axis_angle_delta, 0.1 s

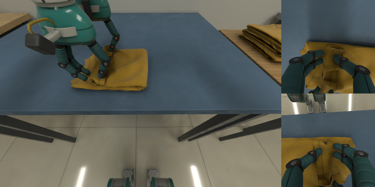R 378 136 44, -1 4 -100, 1 100 4, 26, tips 0 -23 145, 12 21 146, -12 20 146. L 508 130 44, -1 4 -100, 1 -100 -4, 25, tips 0 23 145, 12 -19 146, -12 -20 146. Base. Head 0 55. Camera 180 0 228, 57 0 -82, 0 -100 0

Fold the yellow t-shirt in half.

right position: 0.1 0.3 0.0; rotation: 0.98 -0.22 0.01 1.3; gripper: 4.6; thumb: 0.0 -0.9 0.0; index: 0.0 1.0 0.0; middle: 0.0 1.1 0.0
left position: 0.0 0.3 0.1; rotation: 1.00 0.00 0.00 1.0; gripper: 4.5; thumb: 0.0 0.9 0.0; index: 0.0 -1.0 0.0; middle: 0.0 -1.0 0.0
